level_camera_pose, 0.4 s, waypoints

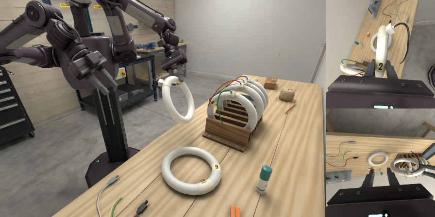R -192 183 531, 60 79 -14, 43 -17 89, 36. L 51 216 678, 10 72 -69, -78 49 39, 30. Camera 467, -2 45 89, 100 5 0
R452546383560579486543483589036 L513554419510572431422549539030

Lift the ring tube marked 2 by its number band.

R458551381558580487550477583036 L501562399506560421441566546000
